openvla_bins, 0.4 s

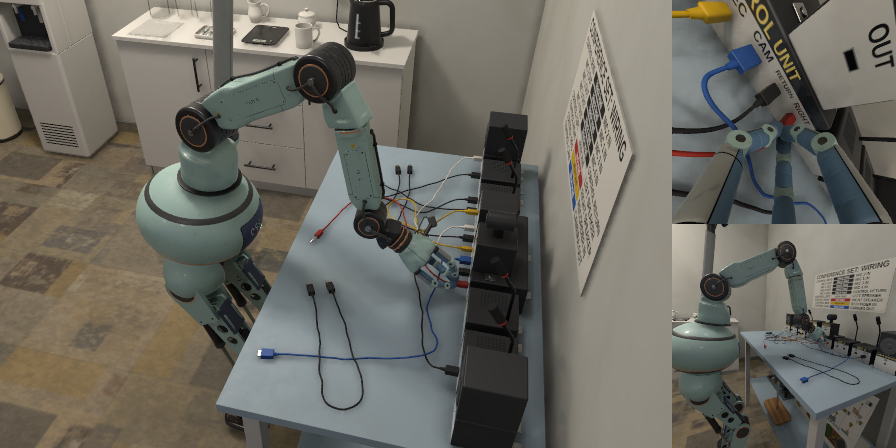R 279 131 1400, 79 57 20, 7 25 -97, 0, tips 0 -9 148, 1 2 145, -9 5 149. Base. Camera 1027, 0 -78 -62

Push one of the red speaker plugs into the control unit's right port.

124 123 125 128 128 128 72 128 109 129 147 139 130 111 138 130 128 128 128
